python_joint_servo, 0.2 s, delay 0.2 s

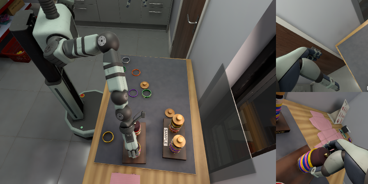R joints 118 16 -60 95 -18 -3 59, 375 -653 114, 5 -2 -100, 5 -100 2, 56, tips 12 6 104, 17 74 105, 3 74 105, -10 69 102. L joints 153 2 64 78 72 -31 -16, 499 8 432, 0 0 -100, -100 0 0, 81, tips 13 10 103, 18 -89 104, 3 -89 105, -11 -90 102. Torso joints 763. Base. Camera 351 -865 893, 10 55 -83, 99 -17 1
right.servo_j([2.055, 0.272, -1.055, 1.651, -0.308, -0.047, 1.025])
right.gripper.move(0.056)
right.move_thumb(0.012, 0.006, 0.104)
right.move_index(0.017, 0.074, 0.105)
right.move_middle(0.003, 0.074, 0.105)
right.move_ring(-0.010, 0.069, 0.102)
left.servo_j([2.679, 0.041, 1.123, 1.358, 1.253, -0.538, -0.272])
left.gripper.move(0.081)
left.move_thumb(0.013, 0.010, 0.103)
left.move_index(0.018, -0.089, 0.104)
left.move_middle(0.003, -0.089, 0.105)
left.move_ring(-0.011, -0.090, 0.102)
torso.move(0.763)
base.move(0.000, 0.000, 0.000)

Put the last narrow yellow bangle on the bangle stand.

right.servo_j([2.088, 0.273, -1.079, 1.656, -0.334, -0.061, 0.988])
right.gripper.move(0.064)
right.move_thumb(0.012, 0.000, 0.104)
right.move_index(0.018, 0.080, 0.105)
right.move_middle(0.003, 0.080, 0.105)
right.move_ring(-0.010, 0.076, 0.102)
left.servo_j([2.679, 0.042, 1.124, 1.360, 1.253, -0.538, -0.272])
